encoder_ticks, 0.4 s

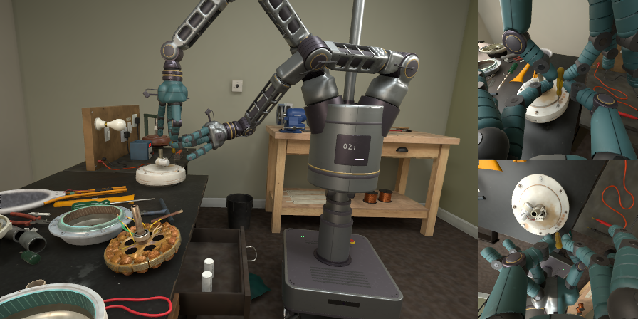R joints 25 34 -54 99 29 43 59, 308 -805 331, 0 0 -100, -84 -54 0, 10, tips 0 -19 231, 37 128 231, 0 19 234, -37 142 225. L joints -57 101 28 79 11 -64 47, 304 -793 293, 51 -83 -22, -86 -52 -1, 23, tips 0 27 232, 37 -163 207, 0 -24 234, -37 -162 208. Torso joints 156. Camera 1490 -344 496, -97 -13 -21, -14 99 4
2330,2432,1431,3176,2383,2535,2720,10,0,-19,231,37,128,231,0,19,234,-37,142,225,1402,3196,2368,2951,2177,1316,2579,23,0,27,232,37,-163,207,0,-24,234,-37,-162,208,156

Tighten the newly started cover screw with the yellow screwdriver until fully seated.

2284,2471,1354,3179,2463,2556,2981,0,0,-11,227,37,124,232,0,1,226,-37,142,224,1403,3194,2368,2952,2178,1317,2578,23,0,28,232,37,-164,207,0,-24,235,-37,-163,207,156
